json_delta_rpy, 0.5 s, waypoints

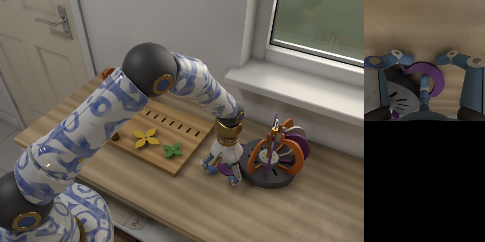R 525 -212 -1, 1 -2 -100, 51 86 -1, 46, tips 0 -31 132, 27 15 132, -27 15 132. Base. Camera -85 -449 816, 62 39 -68, 52 -85 -2

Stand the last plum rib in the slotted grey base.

{"arm": {"position": {"x": 0.0, "y": -0.1, "z": 0.0}, "grip": 0.27, "thumb": {"thumb_x": 0.0, "thumb_y": 3.0, "thumb_z": -0.1}, "index": {"index_x": -4.3, "index_y": -1.9, "index_z": 0.5}, "middle": {"middle_x": 3.8, "middle_y": -1.9, "middle_z": 0.1}}, "base": {"forward": 0.0, "left": -0.2, "turn_left": 0.0}}
